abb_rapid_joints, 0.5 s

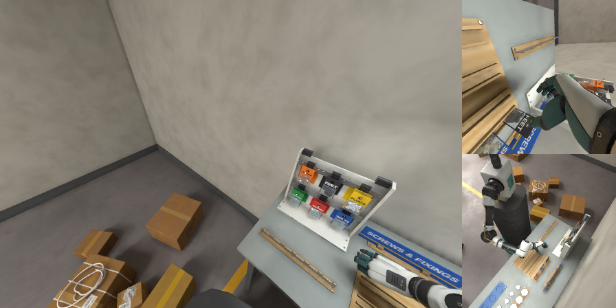R joints -1 44 87 -101 55 62, 459 -330 106, 64 -18 -75, 7 98 -18, 59, tips 15 10 124, 21 84 125, 4 84 125, -12 84 121, -28 87 110. Torso joints 439. Base. Camera 69 32 751, 72 35 -60, 43 -90 0
MoveAbsJ [-1.3,43.9,86.9,-101.3,54.6,62.2], vmax, fine, tool0;
g_MoveTo 58.9;
Set_thumb [14.8,10.0,124.4];
Set_index [21.1,83.7,125.5];
Set_middle [3.7,84.0,125.0];
Set_ring [-12.4,84.2,121.4];
Set_little [-28.1,86.6,109.5];
Set_torso [439.3];
Set_base [0.0,0.0,0.0];

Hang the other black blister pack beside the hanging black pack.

MoveAbsJ [-3.8,47.2,84.4,-95.1,52.3,57.2], vmax, fine, tool0;
g_MoveTo 59.1;
Set_thumb [14.8,9.7,124.4];
Set_index [21.1,83.9,125.5];
Set_middle [3.7,84.2,125.0];
Set_ring [-12.4,84.4,121.4];
Set_little [-28.0,86.6,109.5];
Set_base [0.0,-0.1,0.0];
